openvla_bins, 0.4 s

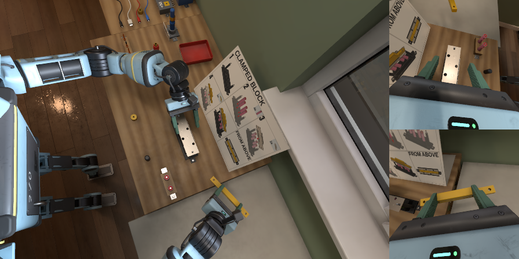R 127 242 757, 47 -30 83, 69 71 -13, 79. L -28 -9 801, 16 85 50, -93 30 -20, 70. Base. Camera 919, 11 -28 -95

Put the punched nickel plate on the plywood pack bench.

132 134 127 129 126 127 159 128 132 133 128 130 129 162 128 128 128
